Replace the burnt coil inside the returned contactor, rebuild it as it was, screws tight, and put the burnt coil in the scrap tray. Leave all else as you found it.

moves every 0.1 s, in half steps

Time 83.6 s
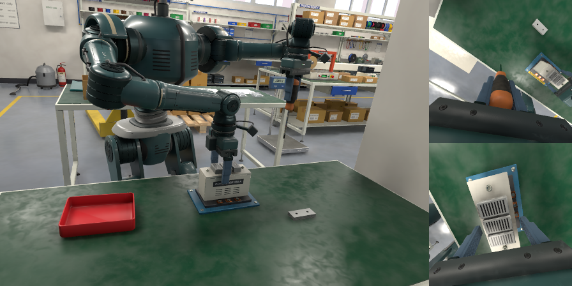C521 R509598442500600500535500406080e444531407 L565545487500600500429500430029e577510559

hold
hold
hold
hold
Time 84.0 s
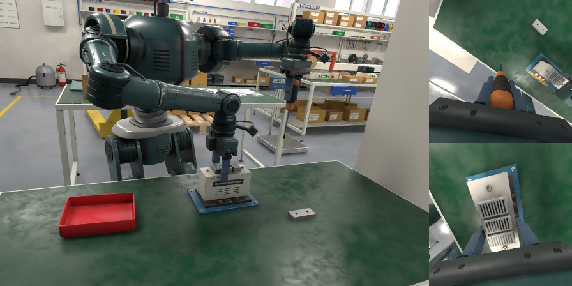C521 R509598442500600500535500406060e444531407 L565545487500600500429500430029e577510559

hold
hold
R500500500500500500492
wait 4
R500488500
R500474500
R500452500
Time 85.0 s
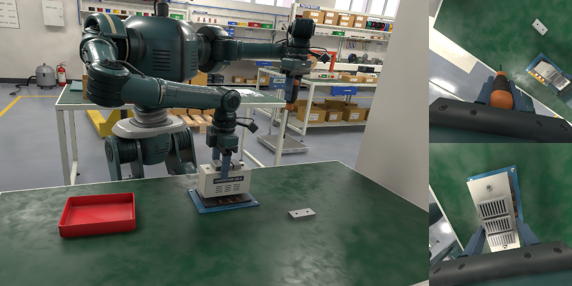C521 R509596442500600500535500406060e444530407 L565545487500600500429500430029e577510559

R500432500
R500422500e502458494
R500426500e500454494
R500440500e499464496
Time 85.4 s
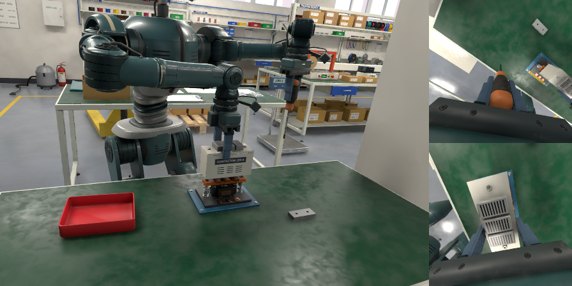C521 R509579442500600500535500406060e444521406 L565545487500600500429500430029e577511559

R500458494 Le499492502
R498478460
R499494424
R498508413
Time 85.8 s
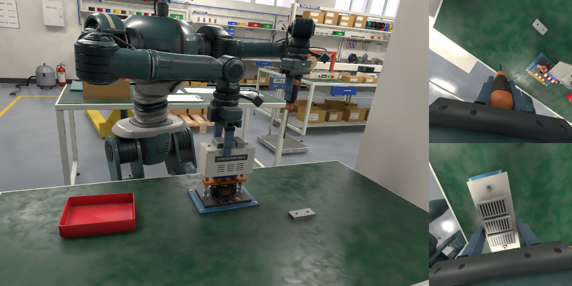C521 R509575431499600500535501406060e440518404 L565545487500600500429500430029e577510559

R497518417
R497534415
R497550409 L500498500
R496562405
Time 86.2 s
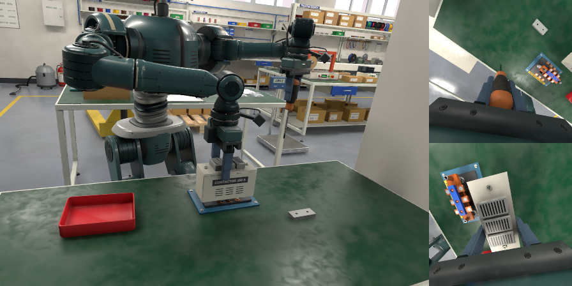C521 R508584412499600501535501406060e434521402 L565545487500600500429500430029e577510559

R496568406
R497566428
R499558456
R500534481
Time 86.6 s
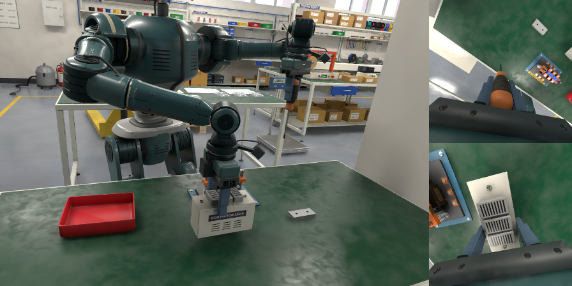C521 R507598398499600501535501406060e434527403 L565545487500600500429500430029e577510559

hold
hold
hold
hold
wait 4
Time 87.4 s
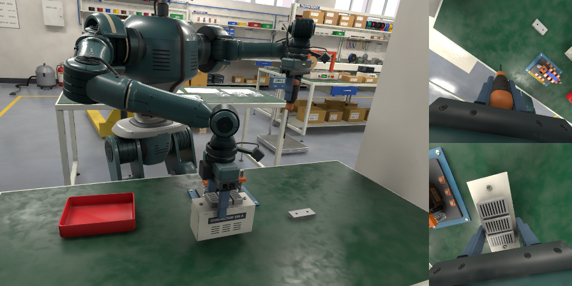C521 R507598398499600500535500406060e434528403 L565545487500600500429500430029e577510559

R502512501501500498500
R502526501
R500526500
R500518500498500499516
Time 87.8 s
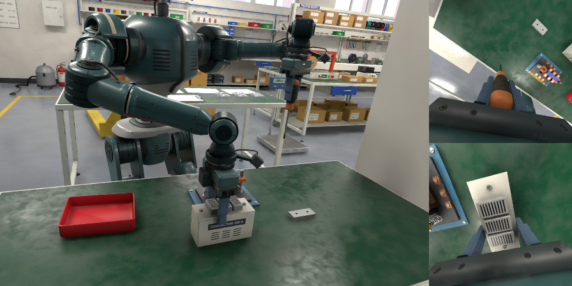C521 R507603398500600500535500406060e434530404 L565545487500600500429500430029e577510559

R500510500
hold
hold
hold
hold
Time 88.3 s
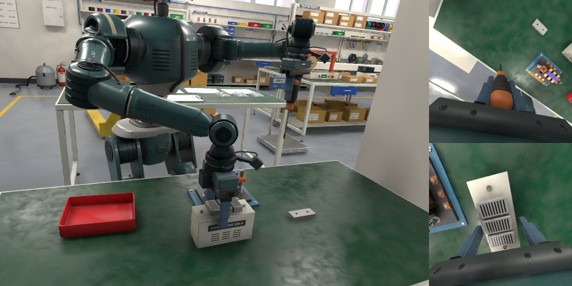C521 R507603398500600500535500406076e434531404 L565545487500600500429500430029e577510559

R500478500
R499454502
R498436512
R495436528502500501470
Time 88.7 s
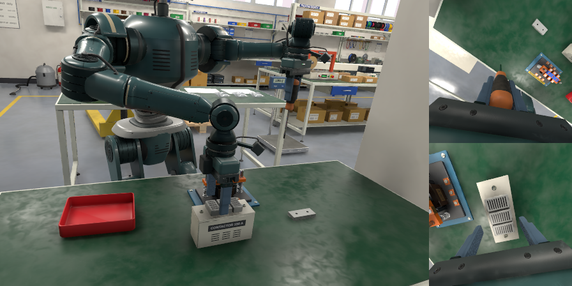C521 R507593400500600500535500406076e433527403 L565545487500600500429500430029e577510559

R492454558
R488478584500500500500
R485490602
R485492608
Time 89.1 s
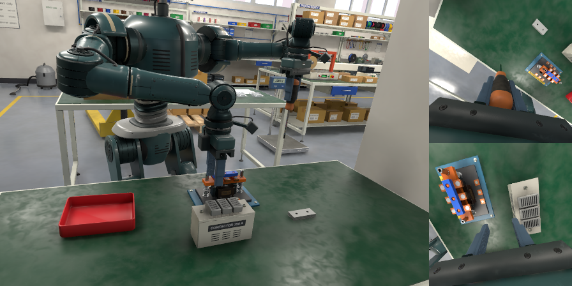C521 R504588419501600500535500406046e431524402 L565545487500600500429500430029e577510559

R485492607
R486492598
R489494574
R494496546
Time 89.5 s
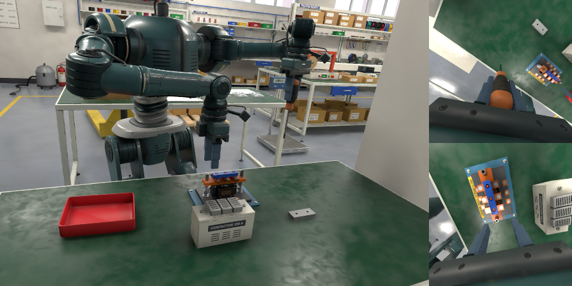C521 R502586437501600500535499406046e435525403 L565545487500600500429500430029e577510559

R498498520
hold
R500500500
hold
R500502500
R500514500
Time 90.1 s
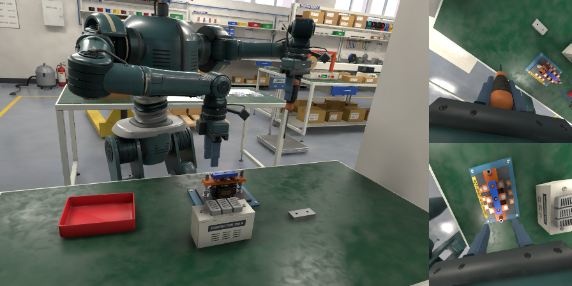C521 R502586439500600500535500406046e436525403 L565545487500600500429500430029e577510559

R500528500
R500546500
R500558500
R500558500
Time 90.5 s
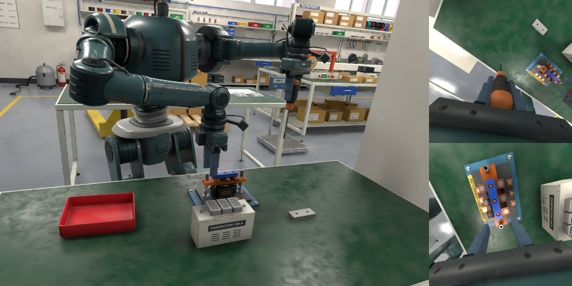C521 R502596439500600500535500406046e436530404 L565545487500600500429500430029e577510559

R500550500
R500536500
R500522500
hold
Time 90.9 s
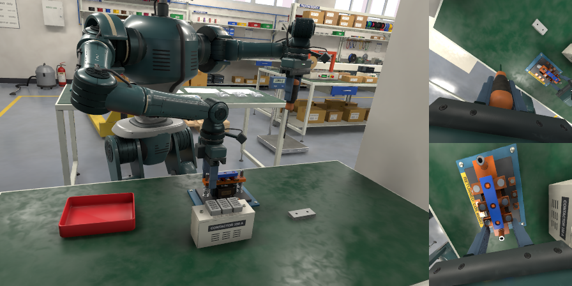C521 R502604439500600500535500406046e437534405 L565545487500600500429500430029e577510559

R501502498
R501500498497500501460
R500500500497500501460
R500500500500500500460
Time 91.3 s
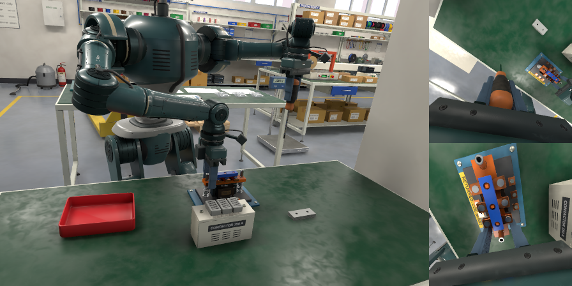C521 R502604439500600499535499406032e437534406 L565545487500600500429500430029e577510559

hold
hold
hold
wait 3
R500488500
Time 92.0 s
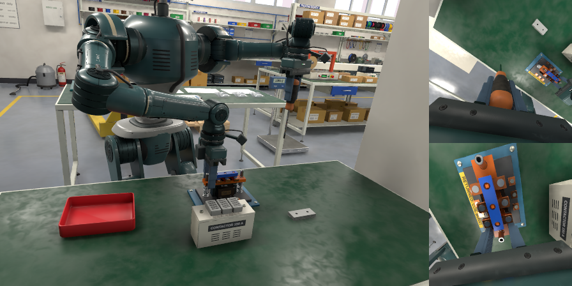C521 R502604439499600499535500406029e437534405 L565545487500600500429500430029e577510559

R500472500
R500450500
R499436502e499464491
R500440500e497464491
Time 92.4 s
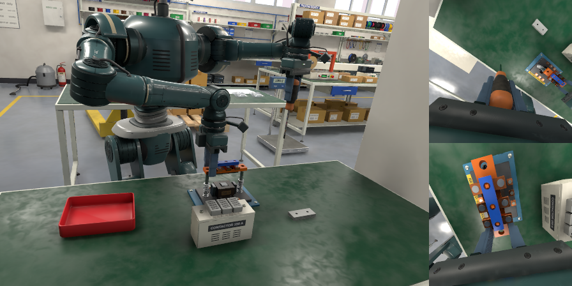C521 R502593439500600499535499406029e437529404 L565545487500600500429500430029e577510559

R500458494
R498476474
R495492450
R490498419
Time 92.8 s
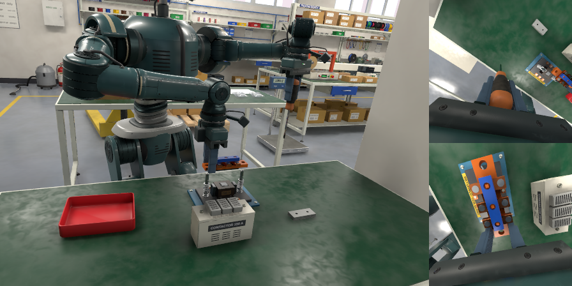C521 R501589431499600500536500407029e434526403 L565545487500600500429500430029e577510559

R487498400
R487498387
R487498383
R486496378
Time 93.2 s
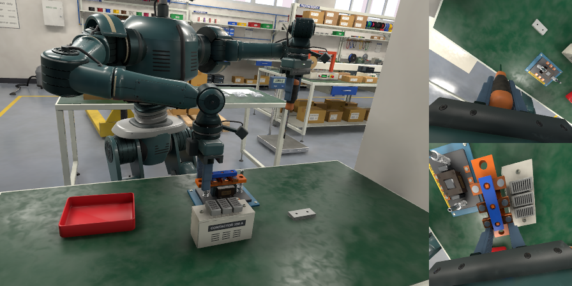C521 R497589407499600500535500406029e425524401 L565545487500600500429500430029e577510559

R487500374
R485514361
R483532361500500500500
R487554393
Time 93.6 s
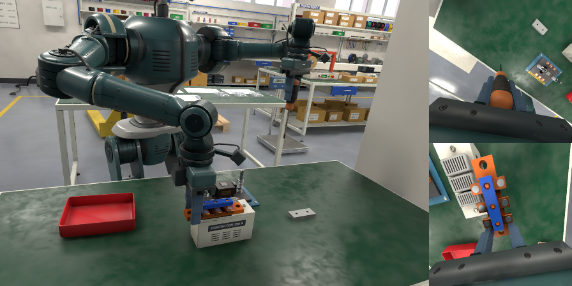C521 R493594377499600501535501406029e423525401 L565545487500600500429500430029e577510559

R494574439
R498586472
R500582487
R501552498
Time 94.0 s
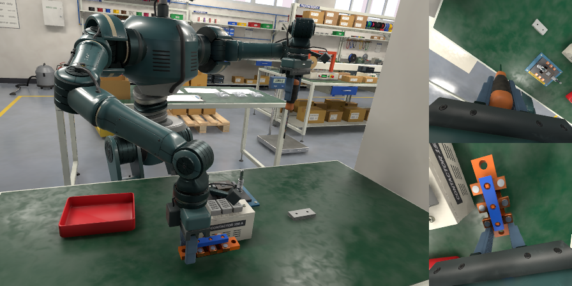C521 R492612371499600500535501406029e429533403 L565545487500600500429500430029e577510559

R501518503
hold
hold
R500514500
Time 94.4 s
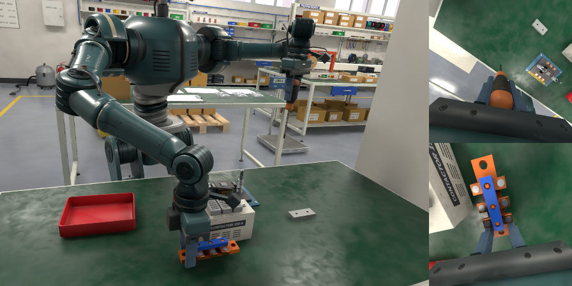C521 R492613371499600500535500406029e429535403 L565545487500600500429500430029e577510559

R500526500
R502526501
R502518501499500497516
hold
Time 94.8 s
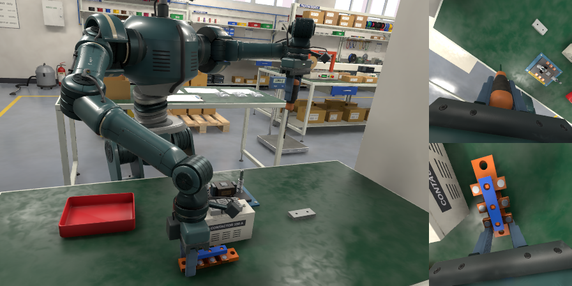C521 R493618371499600500535500406037e431537404 L565545487500600500429500430029e577510559

hold
R500500500
hold
hold
R500472500
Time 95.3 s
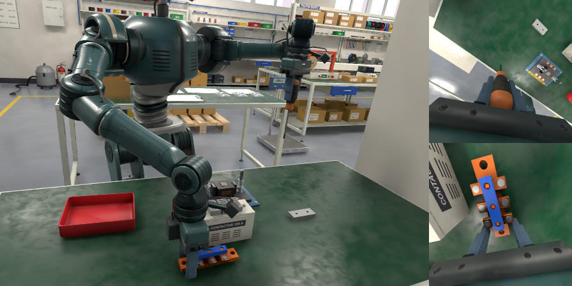C521 R492618372500600500535500406045e430537404 L565545487500600500429500430029e577510559

R499440502
R501412509
R504404522502500501520
R512412543e485452489
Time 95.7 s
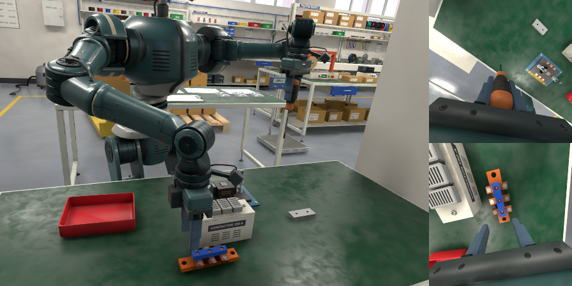C521 R493599375500600500535500406053e426530402 L565545487500600500429500430029e577510559

R518432564
R522456584
R526476598
R529490608
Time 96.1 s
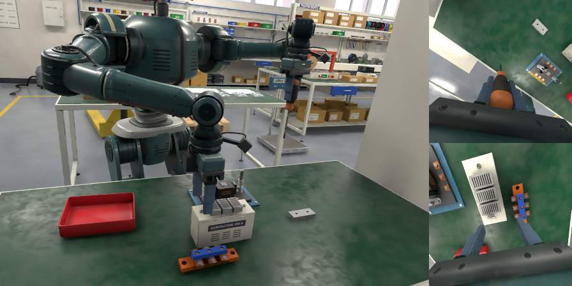C521 R499590394500600500535500406065e425524401 L565545487500600500429500430029e577510559

R530498610
R530500610
R532500619
R535502630
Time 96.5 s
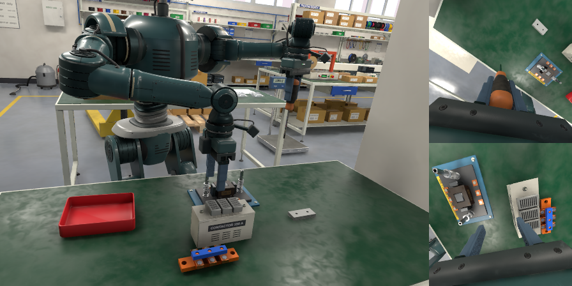C521 R506590419500600500535500406065e432525402 L565545487500600500429500430029e577510559

R538506640
R534516624
R525524594
R514518550
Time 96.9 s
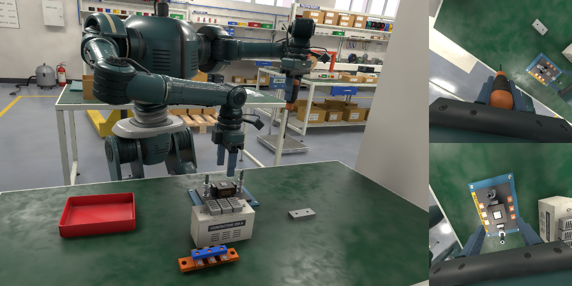C521 R513593443500600500535500406065e447529408 L565545487500600500429500430029e577510559

R503506516
hold
R500500500
R500502500
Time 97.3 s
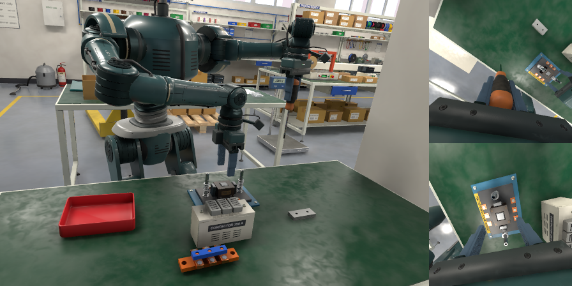C521 R513594443500600500535500406065e448529409 L565545487500600500429500430029e577510559

R500514500
R501528498
R501546498
R501558498502502501500
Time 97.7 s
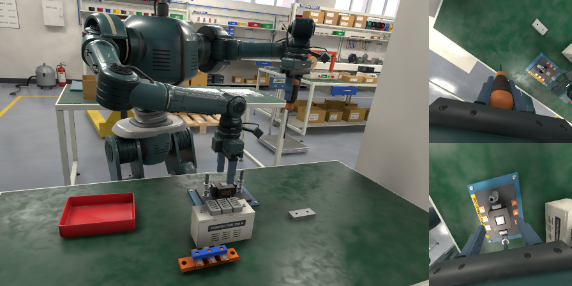C521 R513601443500600500535500406065e448532410 L565545487500600500429500430029e577510559

R498558499
R498550499500500500500
R500534500
R500520500
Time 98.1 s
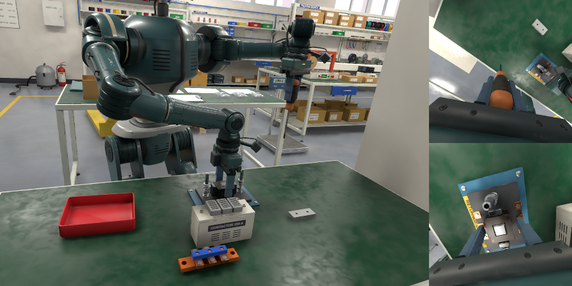C521 R513611443499600501535501406065e448538411 L565545487500600500429500430029e577510559

R500508500
hold
hold
R500500500500500500474
hold
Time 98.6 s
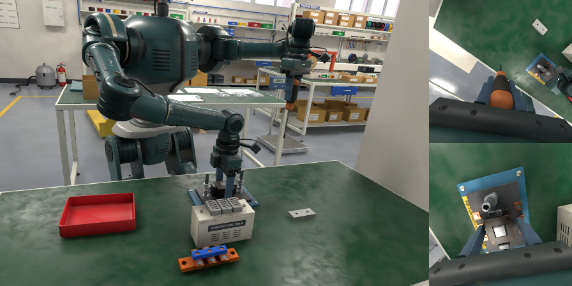C521 R513611443500600501535501406064e448538411 L565545487500600500429500430029e577510559

hold
hold
hold
hold
R500500500500500500493
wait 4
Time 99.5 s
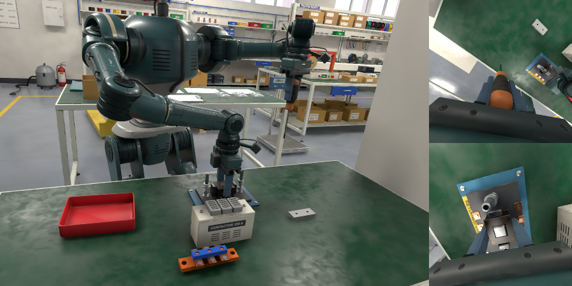C521 R513611443500600501535501406046e448538411 L565545487500600500429500430029e577510559

R500488500
R500474500
R502452501
R500432500
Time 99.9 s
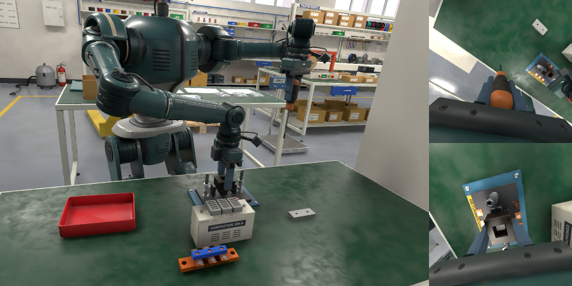C521 R513604443500600501535501406046e448536410 L565545487500600500429500430029e577510559

R498424499
R493424496
R464438482e464460474
R429456465500502500500
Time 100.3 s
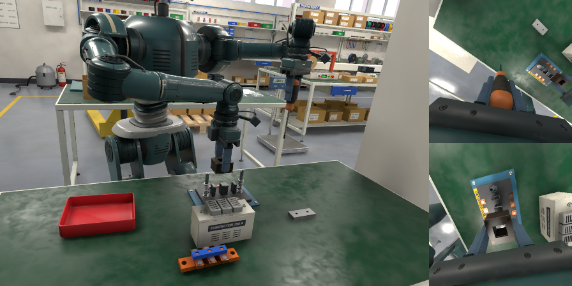C521 R508590441500600500535500406046e444527407 L565545487500600500429500430029e577510559

R397476449500504500500
R382492442502504501500
R400504452
R425510464499502502500
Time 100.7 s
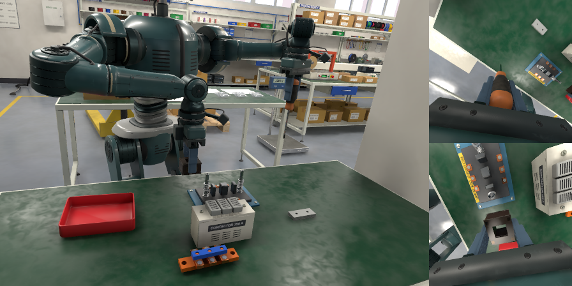C521 R486588430500600501532501405046e420525400 L565545487500600500429500430029e577510559

R425516464499502502500
R407520454501504503500
R397522449
R393522447500502500500
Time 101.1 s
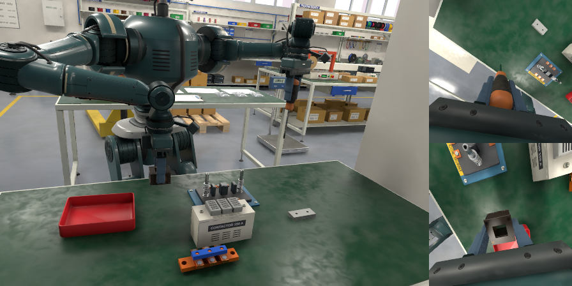C521 R466593421500600502530502405046e398524401 L565545487500600500429500430029e577510559

R394520450500504500500
R395520448
R399520449500502500500
R406520454500504500500
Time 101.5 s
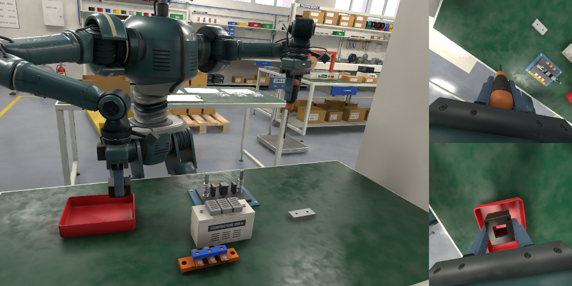C521 R443597410500600502528502404046e373522411 L565545487500600500429500430029e577510559

R431514466
R455508477
R478502489
hold
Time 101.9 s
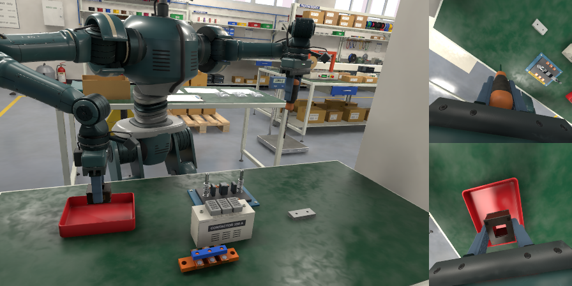C521 R434599406500600502527502404046e365519417 L565545487500600500429500430029e577510559

hold
hold
R498516508498500499500
R493536515494500498500
R494548513
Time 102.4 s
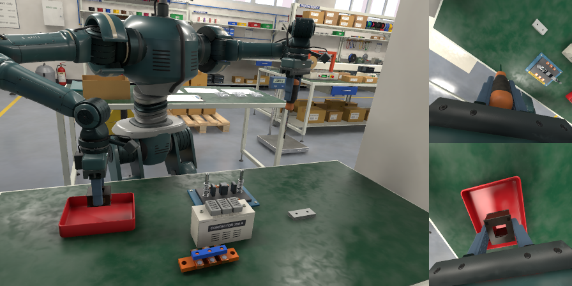C521 R434602407500600501527501404046e365520417 L565545487500600500429500430029e577510559

R498550508
R501544503
R500536500e516508490
R500522500e511502493
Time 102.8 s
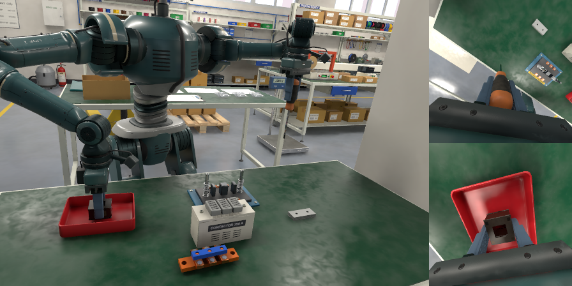C521 R433612409500600499527499404046e367523415 L565545487500600500429500430029e577510559

R500512500498500499516e508502496
R500506500
R500502500
hold
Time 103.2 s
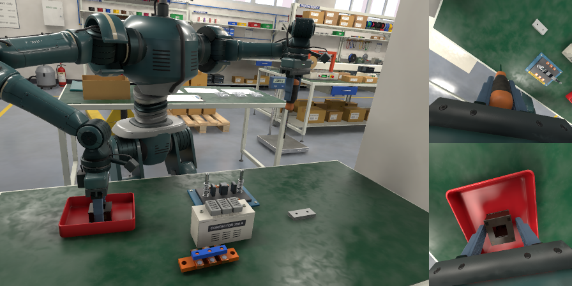C521 R433615408500600498527498404062e368523414 L565545487500600500429500430029e577510559

hold
hold
R500472500
R500448500
R498446499
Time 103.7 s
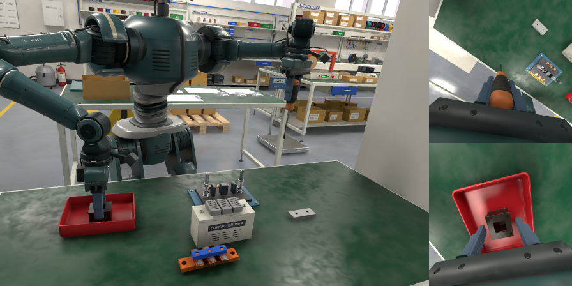C521 R433609408501600499527498404062e366521416 L565545487500600500429500430029e577510559

R499460502502500501504
R500478500
hold
hold
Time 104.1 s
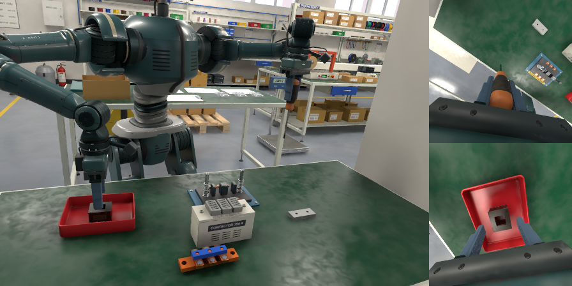C521 R433604409500600499527499404066e364520417 L565545487500600500429500430029e577510559

R500500500
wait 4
R501500496
R504498489499502497500
R511496466497504497500
R521494440497506495500
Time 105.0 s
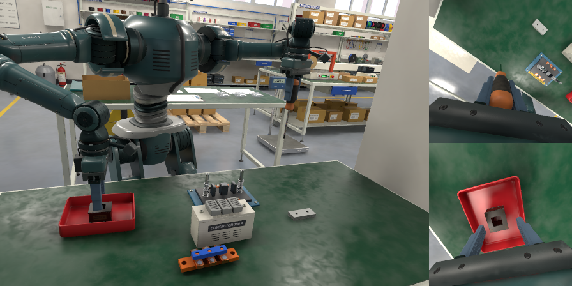C521 R434603405501600498526498403066e365520416 L565545487500600500429500430029e577510559

R531492413496508492500
R537492396496510492500
R539490389494510492500
R539490391494510492500e544504474
